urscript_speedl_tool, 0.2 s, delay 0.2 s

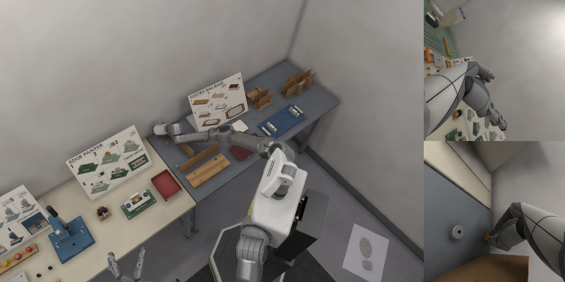R -282 1708 1170, -11 84 53, -99 -7 -11, 0, tips 17 40 134, 18 57 136, 7 47 76, -11 44 68. L -277 1247 279, -18 -17 97, 98 -2 18, 104, tips 9 10 133, 25 -112 135, 7 -113 135, -11 -113 131. Base. Camera 1735, 4 84 54, 100 -4 0

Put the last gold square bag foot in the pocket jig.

speedl(in_tool([0.039, -0.055, -0.201, -0.07, -0.01, -0.11]), a=5) # right
rq_move(254) # right
set_thumb([0.000, 0.000, 0.000]) # right
set_index([0.000, 0.000, 0.000]) # right
set_middle([0.000, 0.000, 0.000]) # right
set_ring([0.000, 0.000, 0.000]) # right
speedl(in_tool([0.000, 0.000, 0.000, 0.00, 0.00, 0.00]), a=5) # left
rq_move(0) # left
set_thumb([0.000, 0.000, 0.000]) # left
set_index([0.000, 0.000, 0.000]) # left
set_middle([0.000, 0.000, 0.000]) # left
set_ring([0.000, 0.000, 0.000]) # left
set_base([0.000, 0.000, 0.00])
